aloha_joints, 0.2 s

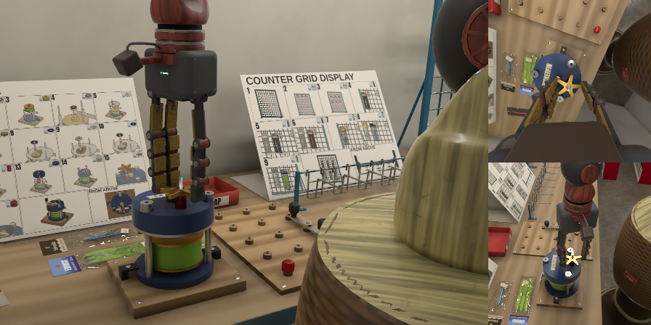R joints 15 -6 36 118 0 32 95, 403 -96 170, 0 0 -100, -94 33 0, 52. Torso joints 269. Camera 84 472 385, 36 -89 -28, -93 -38 2
[0.255, -0.109, 0.632, 2.051, 0.003, 0.561, 1.652, 0.39, 0.269]

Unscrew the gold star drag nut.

[0.258, -0.110, 0.632, 2.051, 0.005, 0.564, 1.167, 0.32, 0.269]
